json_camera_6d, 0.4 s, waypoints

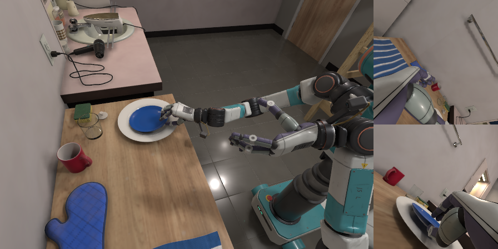R -94 -15 848, -74 35 58, -65 -60 -47, 18, tips 16 32 121, 19 65 123, 5 65 122, -12 65 119, -28 66 108. L 144 -11 451, -74 -51 44, 65 -71 27, 93, tips 15 10 122, 21 -103 119, 4 -105 123, -13 -106 119, -28 -101 98. Camera 672, 6 -67 -74
{"right": {"position": [-0.094, -0.015, 0.848], "rotation": [-0.181, 0.721, -0.669, -0.650, -0.598, -0.469], "gripper": 0.018, "thumb": [0.016, 0.032, 0.121], "index": [0.019, 0.065, 0.123], "middle": [0.005, 0.065, 0.122], "ring": [-0.012, 0.065, 0.119], "little": [-0.028, 0.066, 0.108]}, "left": {"position": [0.144, -0.011, 0.451], "rotation": [-0.175, -0.491, -0.853, 0.654, -0.706, 0.272], "gripper": 0.093, "thumb": [0.015, 0.010, 0.122], "index": [0.021, -0.103, 0.119], "middle": [0.004, -0.105, 0.123], "ring": [-0.013, -0.106, 0.119], "little": [-0.028, -0.101, 0.098]}}

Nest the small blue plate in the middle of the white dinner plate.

{"right": {"position": [-0.070, -0.027, 0.828], "rotation": [-0.181, 0.722, -0.668, -0.621, -0.610, -0.491], "gripper": 0.034, "thumb": [0.015, 0.023, 0.122], "index": [0.021, 0.071, 0.123], "middle": [0.004, 0.072, 0.123], "ring": [-0.012, 0.070, 0.119], "little": [-0.028, 0.072, 0.108]}, "left": {"position": [0.144, -0.011, 0.451], "rotation": [-0.175, -0.491, -0.853, 0.654, -0.706, 0.272], "gripper": 0.093, "thumb": [0.015, 0.010, 0.122], "index": [0.021, -0.103, 0.119], "middle": [0.004, -0.105, 0.123], "ring": [-0.013, -0.106, 0.119], "little": [-0.028, -0.101, 0.098]}}
